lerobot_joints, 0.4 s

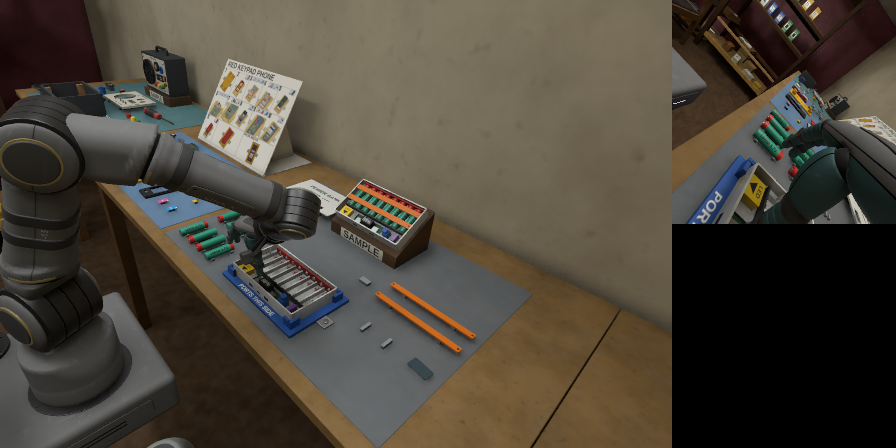R joints 66 11 38 111 39 88 -129, 362 -36 60, 3 25 -97, 1 97 25, 81, tips 13 -8 103, 19 87 105, 5 85 106. Torso joints 417. Base. Camera 51 -585 508, 60 61 -52, 73 -68 6
{"j1.pos": 66.3, "j2.pos": 10.6, "j3.pos": 37.9, "j4.pos": 111.1, "j5.pos": 38.7, "j6.pos": 87.7, "j7.pos": -128.6, "grip.pos": 100, "thumb_x.pos": 12.8, "thumb_y.pos": -8.5, "thumb_z.pos": 103.5, "index_x.pos": 19.1, "index_y.pos": 87.4, "index_z.pos": 104.7, "middle_x.pos": 4.5, "middle_y.pos": 84.7, "middle_z.pos": 106.0, "t1.pos": 417.2, "forward.pos": 0.0, "left.pos": 0.0, "turn_left.pos": 0.0}

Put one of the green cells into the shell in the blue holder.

{"j1.pos": 66.1, "j2.pos": 10.0, "j3.pos": 38.1, "j4.pos": 111.3, "j5.pos": 39.2, "j6.pos": 87.7, "j7.pos": -128.4, "grip.pos": 93, "thumb_x.pos": 12.8, "thumb_y.pos": 1.0, "thumb_z.pos": 104.0, "index_x.pos": 19.9, "index_y.pos": 78.9, "index_z.pos": 104.9, "middle_x.pos": 5.2, "middle_y.pos": 83.5, "middle_z.pos": 105.2, "t1.pos": 417.2, "forward.pos": 0.0, "left.pos": 0.1, "turn_left.pos": 0.0}
